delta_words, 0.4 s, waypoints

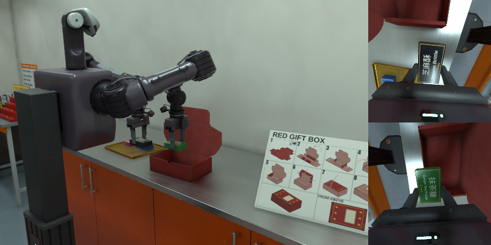R -39 457 1485, 0 100 0, 65 0 76, 56. L -236 491 1674, 0 100 0, -65 0 -76, 58. Base. Camera 620, -1 24 97, 100 2 0

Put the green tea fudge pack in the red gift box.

R left 2 away 5 ccw 1 close 4 L left 2 down 1 away 4 tipaway 0 close 4 B494486489
